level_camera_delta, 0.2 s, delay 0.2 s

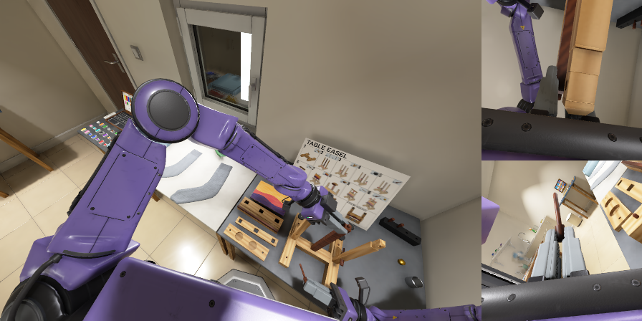R 218 650 26, -88 -6 47, 26 76 60, 10. L 289 476 154, 75 51 -43, 50 -1 86, 15. Base. Camera 788, 0 76 64, 100 0 0

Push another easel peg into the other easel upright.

R476519562460559538490 L499510496500501503485 B500500500
